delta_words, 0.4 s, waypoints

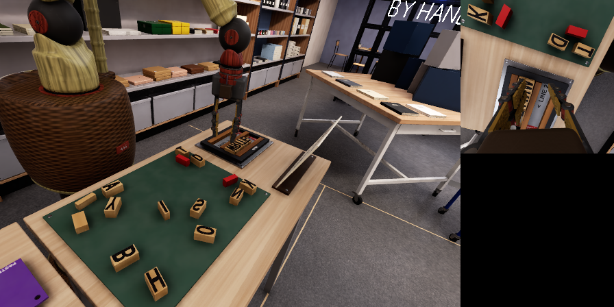R 21 336 657, 1 100 1, -97 1 25, 47. Base. Camera 411, 6 53 84, 99 -12 0

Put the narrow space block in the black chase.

R left 90 near 80 ccw 23 tipleft 1 B500500500
